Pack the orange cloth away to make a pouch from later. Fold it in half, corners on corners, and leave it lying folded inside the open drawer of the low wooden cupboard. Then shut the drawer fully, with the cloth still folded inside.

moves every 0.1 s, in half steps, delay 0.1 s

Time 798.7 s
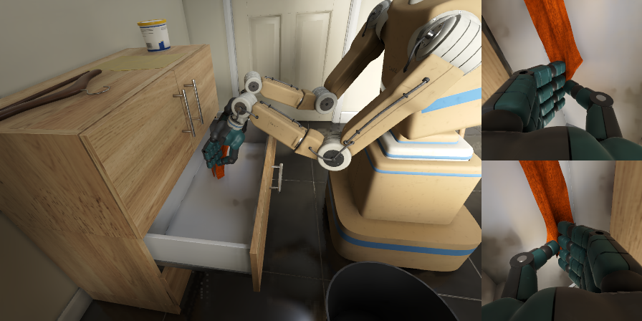C536 R473637498451587508420451535000t500483680i543503683m514503683r486503683l457503683e584608500 L464638441451587509580549465000t500517680i543497683m514497683r486497683l457497683e568609404

hold
R502498500
hold
hold
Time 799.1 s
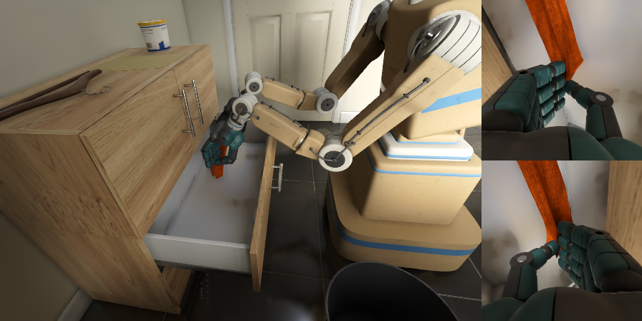C536 R472637497449586509421450535000t500483680i543503683m514503683r486503683l457503683e584608499 L464638440449586509579550465000t500517680i543497683m514497683r486497683l457497683e568610404

hold
R502498500
hold
hold
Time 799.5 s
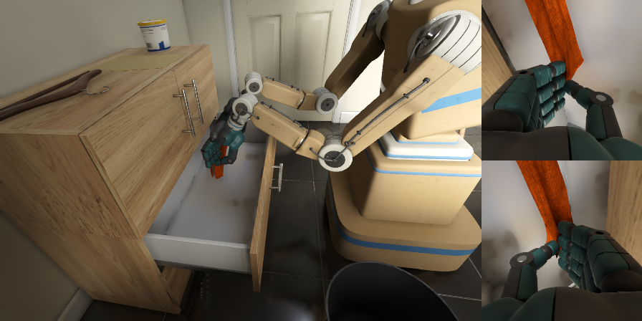C536 R472637497449586509421450535000t500483680i543503683m514503683r486503683l457503683e584608499 L464638440449586509579550465000t500517680i543497683m514497683r486497683l457497683e568610404

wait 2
R506520499 L504520502500500502500
R512544497 L508544501
R520554496502500498500 L520554498500500498500
R526544494500500496500 L526546498499500494500
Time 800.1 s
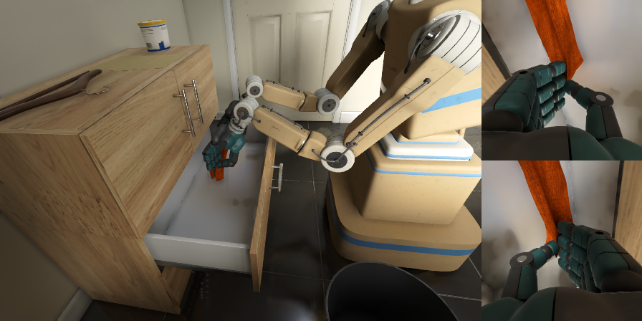C536 R474643497450586509421450535000t500483680i543503683m514503683r486503683l457503683e586609499 L464643441449586509579551465000t500517680i543497683m514497683r486497683l457497683e571611404

R534542493497500490500 L534544495499500490500
R536542495499500488500 L536544495497500488500
R538540495499500488500 L538542493497500488500
R538536493497500488500 L538536493497500488500
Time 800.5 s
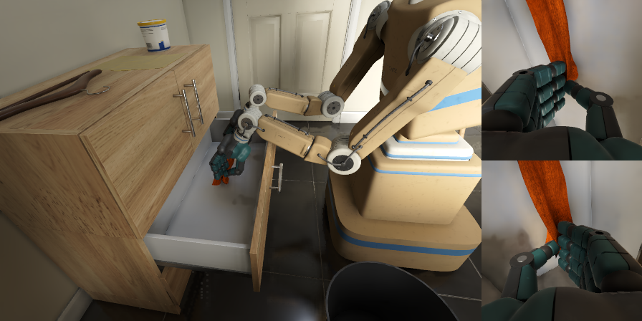C536 R479652496454588508418454535000t500483680i543503683m514503683r486503683l457503683e591612497 L470653440454588508581546464000t500517680i543497683m514497683r486497683l457497683e575614404

R538530493497500486500 L538530493499500486500
R534522493497500486500 L534522495499500486500
R520510496 L522512496
R508500499
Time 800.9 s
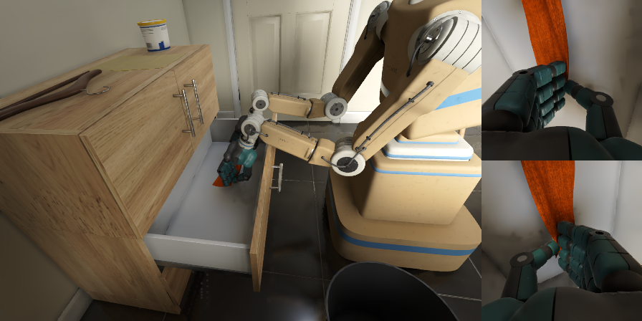C536 R488661494464593506414464536000t500483680i543503683m514503683r486503683l457503683e594613496 L479662438464593507586536464000t500517680i543497683m514497683r486497683l457497683e578615404

hold
hold
hold
hold
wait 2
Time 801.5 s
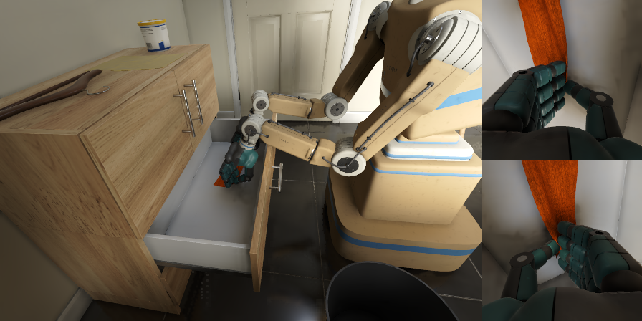C536 R489661494465593506414465536000t500483680i543503683m514503683r486503683l457503683e594614496 L480662438464593507586535464000t500517680i543497683m514497683r486497683l457497683e579615404

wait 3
Rt500509496i500498498m500498498r500498498l500498498 Lt500491496i500502498m500502498r500502498l500502498
Rt500502499i500508500m500508500r500508500l500508500 Lt500498499i500493500m500493500r500493500l500492500
Rt500495500i500514500m500514500r500514500l500514500 Lt500506500i500485500m500485500r500485500l500485500
Rt500492501i500515500m500516500r500516500l500515500 Lt500509502i500484501m500484501r500484501l500484501
Ri500512500m500512500r500512500l500512500 Lt500508502m500488501r500488501
Lt500505501m500494500r500494500
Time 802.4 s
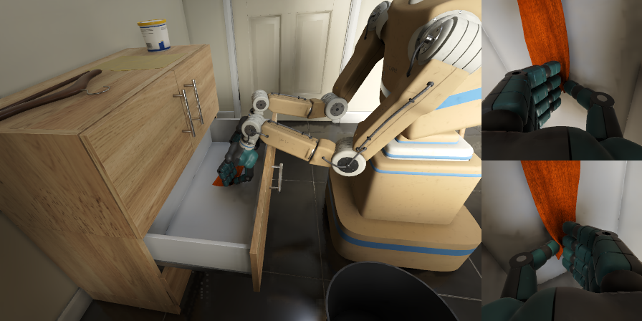C536 R489661494465593506414465536005t500482679i543512683m514512683r486512683l457512683e594614496 L480662438464593507586535464005t500518679i543487683m514487683r486487683l457487683e579615404

hold
hold
hold
R502474500500500498500 L500470496498500498500
R500450504500500496500 L497444492498498496500
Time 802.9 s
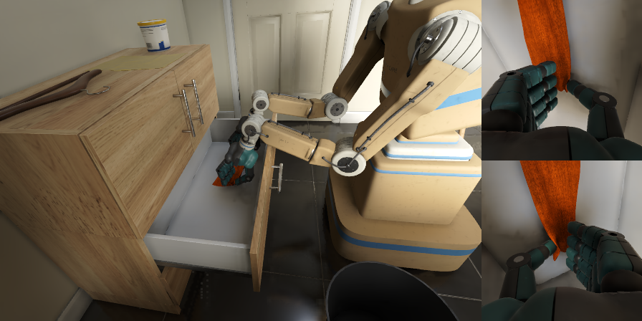C536 R489661494465593506414465536020t500476680i543521683m514521683r486521683l457521683e594614496 L480662438464593507586535464019t500524681i543479684m514479684r486479684l457479684e579615404

R491434511500500496500 L486430483500498496500
R485436517502498496500 L475436470502496496500
R478444526502494498500 L464446461502494498500
R473456531502492500500 L460458459502492500500
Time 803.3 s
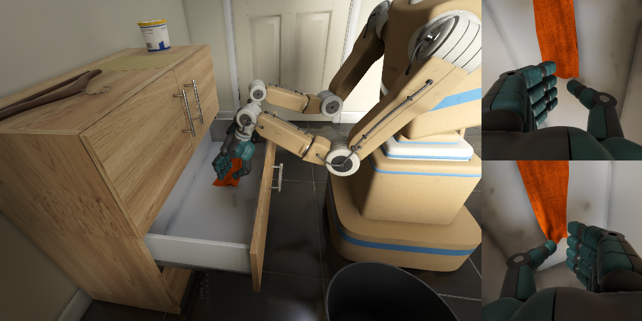C536 R488651496467594506413467536020t500476680i543521683m514521683r486521683l457521683e588611499 L478652435467594506587533465019t500524681i543479684m514479684r486479684l457479684e571612400

R476468528502494502500 L467470467502494502500
R482474520502494502500 L476476474502496502500
R491484511 L489484485
hold
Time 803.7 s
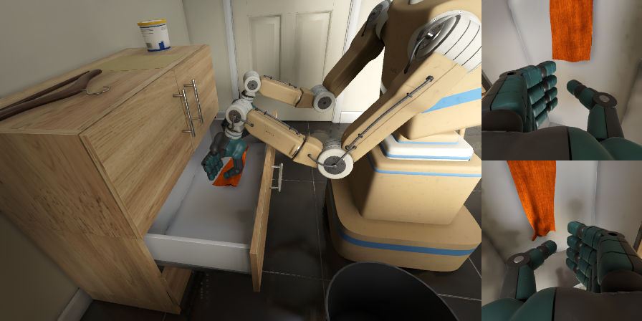C536 R482642502467594506411466530020t500476680i543521683m514521683r486521683l457521683e582607505 L469643427466594506589534470019t500524681i543479684m514479684r486479684l457479684e563608393

hold
hold
R501512492499496490500t500502500i500498500m500498500r500498500l500498500
R500528482498494480500t500504500i500496500m500496500r500496500l500496500
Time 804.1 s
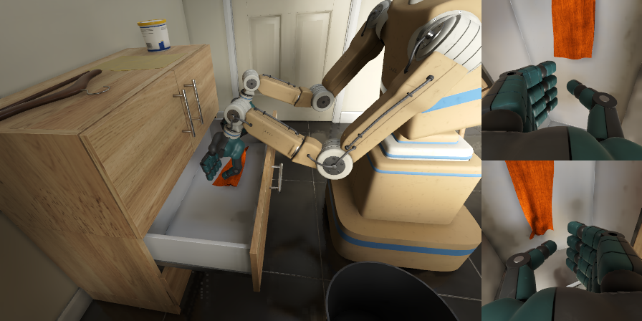C536 R481642503466594506411466530020t500476680i543521683m514521683r486521683l457521683e582607506 L469643426466594506589534470019t500524681i543479684m514479684r486479684l457479684e563608392

R500538478498492474500i500496500m500496500r500496500l500496500
R504538480498490474500t500504500i500496500m500496500r500496500l500496500
R505532484498492478500t500502500i500499500m500499500r500499500l500499500
R507528487496494482500t500506498i500498499m500498499r500498499l500498499
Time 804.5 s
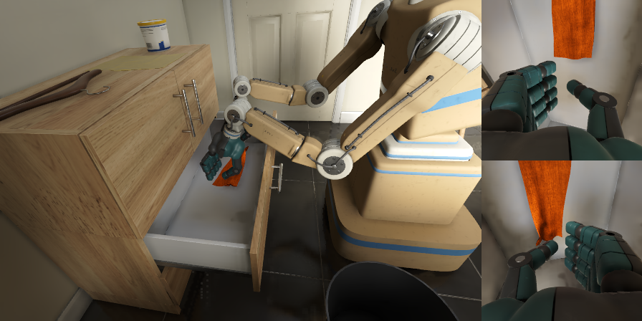C536 R482651498484599503404484525013t500479680i543517683m514517683r486517683l457517683e574600505 L469643426466594506589534470019t500524681i543479684m514479684r486479684l457479684e563608392

R509524491497496486500t500501500i500501500m500501500r500501500l500501500
R514520497497498488500t500505499i500498500m500498500r500498500l500498500
R520514496497498492500t500508497i500497499m500497499r500497499l500497499
R526512496t500511496i500495499m500495499r500495499l500495499
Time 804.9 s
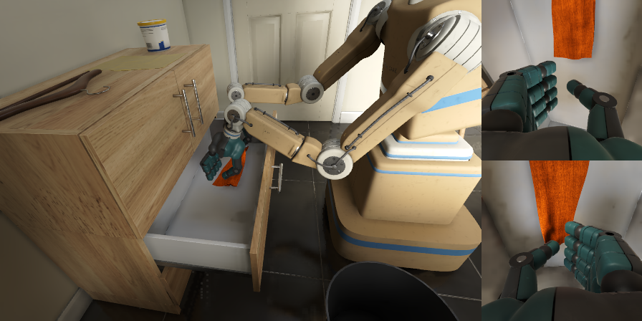C536 R483657496496600501402496522009t500482679i543517683m514517683r486517683l457517683e569595505 L469643426466594506589534470019t500524681i543479684m514479684r486479684l457479684e563608393

R528510496500500498500t500498501i500501501m500501501r500501501l500501501
R528510496t500500501i500500501m500500501r500500501l500500501
R528510496500500498500t500493503i500502501m500502501r500502501l500502501
R528510496500500498500
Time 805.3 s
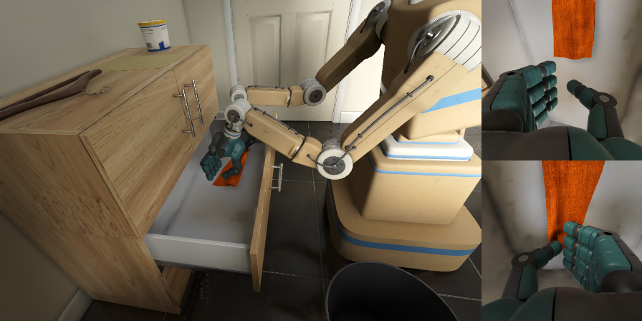C536 R489660495498600501402498521002t500487678i543515683m514515683r486515683l457515683e573599504 L469643426466594506589534470019t500524681i543479684m514479684r486479684l457479684e563608392

R526510496500500498500
R522508496
R514502499
R506496499
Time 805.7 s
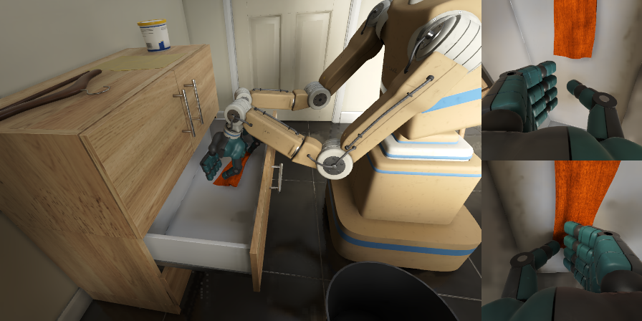C536 R494663494500600500402499521007t500482680i543515683m514515683r486515683l457515683e577603503 L469643426466594506589534470019t500524681i543479684m514479684r486479684l457479684e563608392

hold
hold
R500470500500500504500
R498442504501502508500
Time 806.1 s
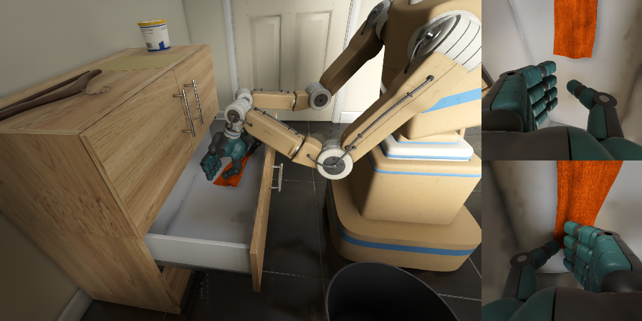C536 R495662494500600500402499521007t500482680i543515683m514515683r486515683l457515683e578603503 L469643426466594506589534470019t500524681i543479684m514479684r486479684l457479684e563608392

R489434511501504516500
R480440520504506524500
R472446527504506528500
R470452529504504528500
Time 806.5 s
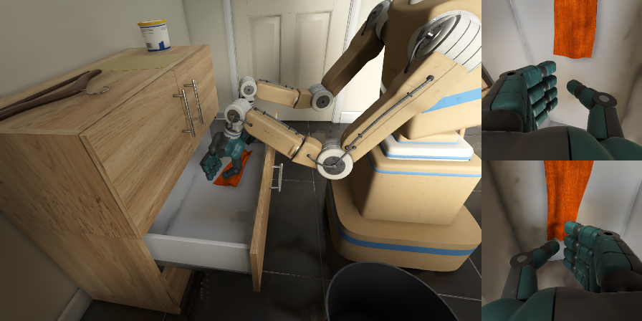C536 R491649497485599502404485524008t500482680i543515683m514515683r486515683l457515683e580605503 L469643426466594506589534470019t500524681i543479684m514479684r486479684l457479684e563608392

R472460527504504526500
R480470522504504520500
R489482513501502510500
R496492504500500504500
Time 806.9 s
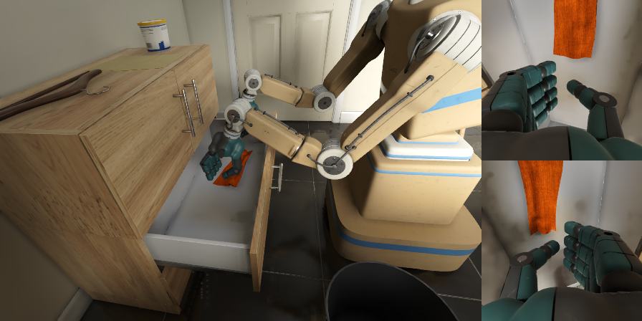C536 R485642502469595506409469526008t500482680i543515683m514515683r486515683l457515683e583608505 L469643426466594506589534470019t500524681i543479684m514479684r486479684l457479684e563608392

hold
hold
R508470505503498510500 L509474485505496510500t500497500i500503500m500503500r500503500l500503500
R515442511506496520500 L517448470508494519500t500495500i500505500m500505500r500505500l500505500
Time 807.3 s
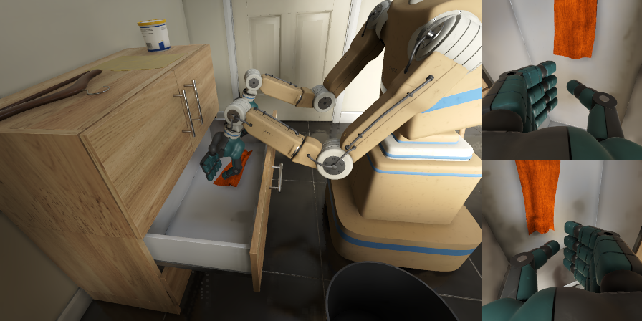C536 R485641503467594506409467526008t500482680i543515683m514515683r486515683l457515683e584608506 L469642426465594506589535470019t500524681i543479684m514479684r486479684l457479684e563608392

R519422514508494525500 L524430458510492525500t500495500i500505500m500505500r500505500l500505500
R520418518511494529500 L526426452510490527500t500495500i500505500m500505500r500505500l500505500
R520420518510494527500 L528426447511490529500t500495500i500505500m500505500r500505500l500505500
R518426517508494525500 L530428447513490531500t500495500i500505500m500505500r500505500l500505500
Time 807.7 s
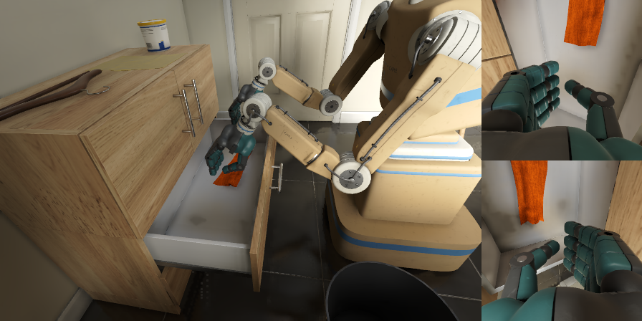C536 R489625506448585510417448519008t500482680i543515683m514515683r486515683l457515683e591613504 L474627416447584510582554480008t500519680i543485684m514485684r486485684l457485684e571613382

R513440513508494519500 L533436443511492533500t500495500i500505500m500505500r500505500l500505500
R511458511505496514500 L539446440509494533500t500495500i500505500m500505500r500505500l500505500
R507476505503498508500 L544458434507496534500t500495500i500504500m500504500r500504500l500504500
R502490502 L548466432507500534500t500497499i500501500m500501500r500501500l500501500
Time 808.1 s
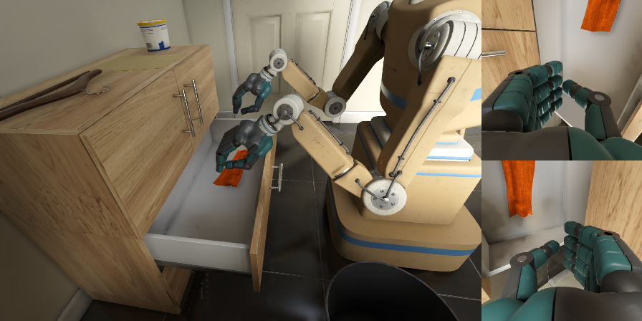C536 R491614509438577511424437514008t500482680i543515683m514515683r486515683l457515683e596615504 L480616405430570513569571488000t500515681i543490684m514490684r486490684l457490684e585616364

L552472429505500536500t500493497i500503499m500503499r500503499l500503499
L554474431505500536500t500489495i500505498m500505498r500505498l500505498
L561482434505500536500t500488495i500506498m500506498r500506498l500506498
L567490438505500536500t500494498i500503499m500503499r500503499l500503499
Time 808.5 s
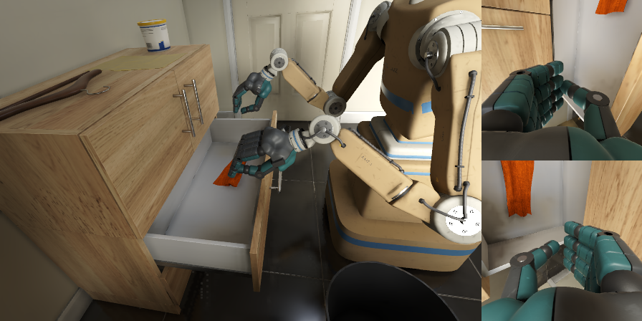C536 R491613509437577511424436514008t500482680i543515683m514515683r486515683l457515683e596615505 L492609389413546515546589492000t500510679i543493683m514493683r486493683l457493683e608609336

L575500443505500534500t500499500i500499500m500499500r500499500l500499500
L578508451505500532500t500500501i500499500m500499500r500499500l500499500
L567516464504498526500t500499500i500501500m500501500r500501500l500501500
L552520475502498520500t500499500i500501500m500501500r500501500l500501500
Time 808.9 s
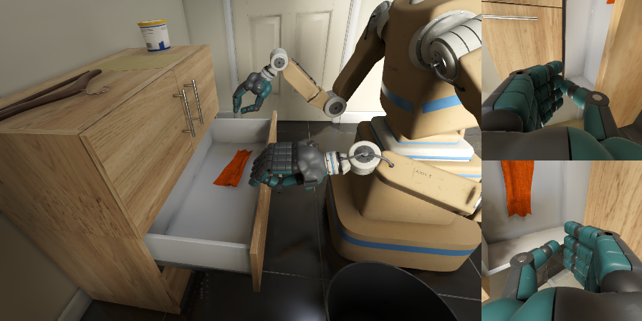C536 R491613509437577511424436514008t500482680i543515683m514515683r486515683l457515683e596615505 L508609378405524517524597496000t500510680i543492683m514492683r486492683l457492683e637594322

L542520478502500518500
L540528480
L539548483500500498500
L529566485497500486500
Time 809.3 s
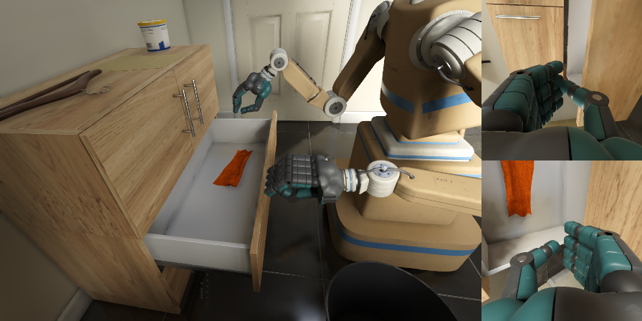C536 R491613509437577511424436514008t500482680i543515683m514515683r486515683l457515683e596615505 L517615374403515518515599498000t500511680i543492684m514492684r486492684l457492684e655593328

L515578491496500478500
L508580495496500478500
L504570500496500480500
L502548500497502484500
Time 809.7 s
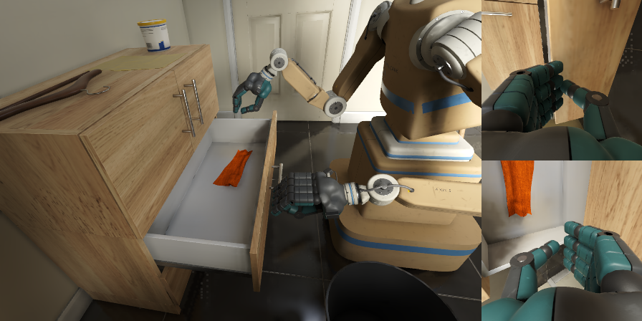C536 R491613509437577511424436514008t500482680i543515683m514515683r486515683l457515683e596615505 L520631372405527516527596496000t500511680i543492684m514492684r486492684l457492684e659596335

L502520500
hold
L502496498500500498500
hold
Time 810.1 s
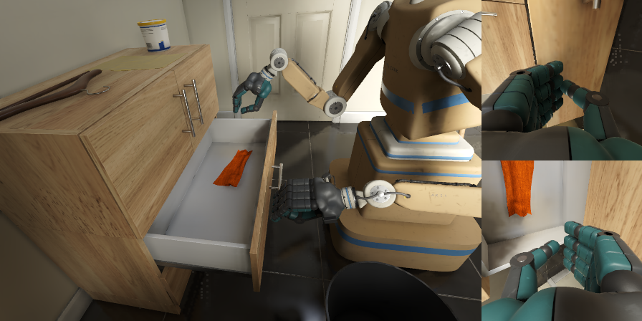C536 R491613509437577511424436514008t500482680i543515683m514515683r486515683l457515683e596615505 L520639372407534517533594494000t500511680i543492684m514492684r486492684l457492684e658598336

hold
hold
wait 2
L484496503
L464496507
